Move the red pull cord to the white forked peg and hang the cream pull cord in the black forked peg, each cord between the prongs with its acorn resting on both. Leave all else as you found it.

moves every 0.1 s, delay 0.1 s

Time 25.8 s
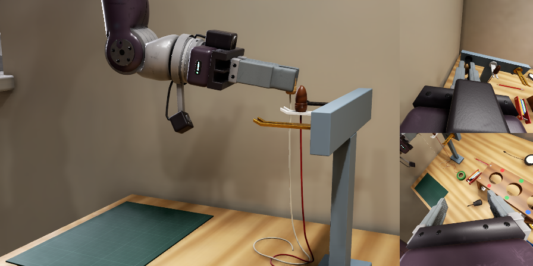C511 R455506333560573534538511408094e410396319 L527516416594517469468503405012e454440431

L509499494
L508500494
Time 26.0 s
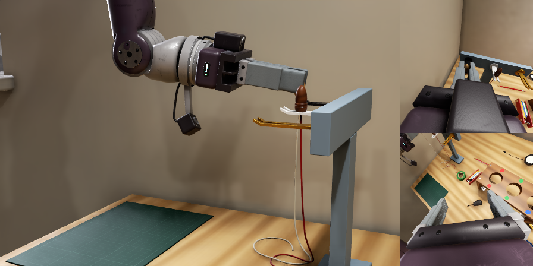C511 R455506333560573534538511408094e410396319 L529517414594517469468503405012e455441430

L508500495
L508501496
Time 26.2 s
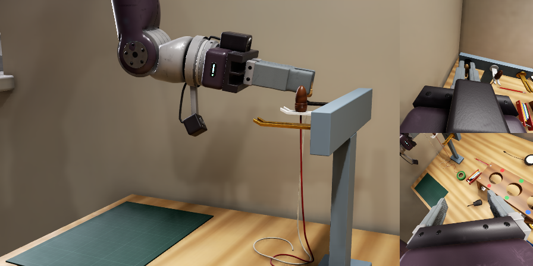C511 R455506333560573534538511408094e410396319 L532517413594517469468503405012e456441429

L505504497
L502505498
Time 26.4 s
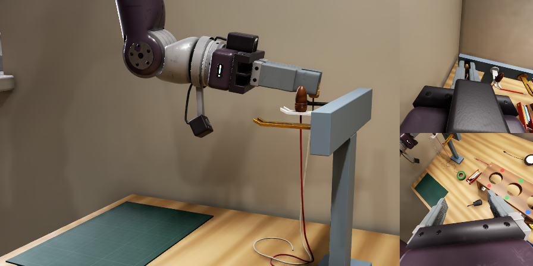C511 R455506333560573534538511408094e410396319 L533518412594517469468503405012e457442429

hold
L500500500
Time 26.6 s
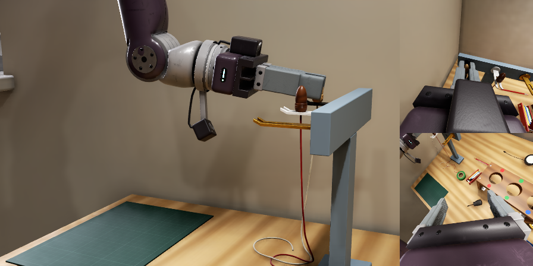C511 R455506333560573534538511408094e410396319 L534519412594517469468503405012e457443429

hold
L499500500
